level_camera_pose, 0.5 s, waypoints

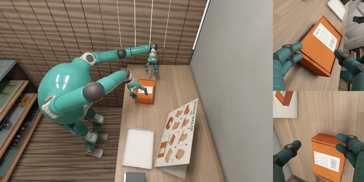R 25 856 707, 47 88 -3, -88 47 9, 70, tips 0 -44 146, 12 43 146, -12 43 146. L 117 884 975, -11 59 -80, -82 -51 -26, 63, tips 0 40 146, 12 -39 147, -12 -40 146. Base. Camera 1030, -1 75 66, 100 1 0
R506714427547588497412547509070t500500500i500500500m500500500 L529721494489559420418449474063t500500500i500500500m500500500 B500500500

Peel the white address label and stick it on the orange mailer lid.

done
